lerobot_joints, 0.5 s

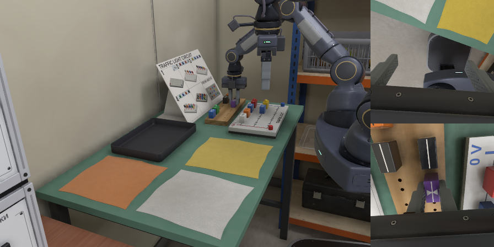R joints 20 39 -9 82 -16 51 84, 495 -432 48, 0 0 -100, -98 19 0, 21. L joints -30 2 -14 97 -19 86 19, 369 210 323, 0 0 -100, 0 -100 0, 110. Torso joints 496. Base. Camera 390 1112 550, 21 -91 -37, -98 -20 -4
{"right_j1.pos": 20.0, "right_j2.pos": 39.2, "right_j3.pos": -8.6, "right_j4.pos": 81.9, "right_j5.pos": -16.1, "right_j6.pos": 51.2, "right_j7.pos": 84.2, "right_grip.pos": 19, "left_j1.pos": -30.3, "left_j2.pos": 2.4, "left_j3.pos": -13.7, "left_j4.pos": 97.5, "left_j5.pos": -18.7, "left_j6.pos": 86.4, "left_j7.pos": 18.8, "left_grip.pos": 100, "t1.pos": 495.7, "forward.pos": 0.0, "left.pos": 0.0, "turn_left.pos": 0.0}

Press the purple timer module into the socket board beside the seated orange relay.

{"right_j1.pos": 18.2, "right_j2.pos": 32.3, "right_j3.pos": -6.9, "right_j4.pos": 80.8, "right_j5.pos": -17.0, "right_j6.pos": 59.7, "right_j7.pos": 85.1, "right_grip.pos": 0, "left_j1.pos": -30.3, "left_j2.pos": 2.4, "left_j3.pos": -13.7, "left_j4.pos": 97.4, "left_j5.pos": -18.7, "left_j6.pos": 86.4, "left_j7.pos": 18.8, "left_grip.pos": 100, "t1.pos": 495.3, "forward.pos": 0.0, "left.pos": 0.0, "turn_left.pos": 0.0}
